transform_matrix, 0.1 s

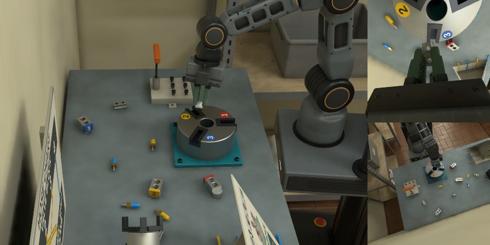R 432 141 183, 8 20 -98, -99 16 -5, 14. Base. Camera 469 1470 1162, 0 -78 -63, -100 -4 5
matrix: -0.148 -0.986 0.078 0.432 -0.966 0.161 0.204 0.141 -0.214 -0.045 -0.976 0.183; gripper: 0.014
base: 0.000 0.000 0.000

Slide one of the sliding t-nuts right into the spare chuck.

matrix: -0.220 -0.974 0.058 0.440 -0.973 0.224 0.064 0.170 -0.076 -0.042 -0.996 0.177; gripper: 0.000
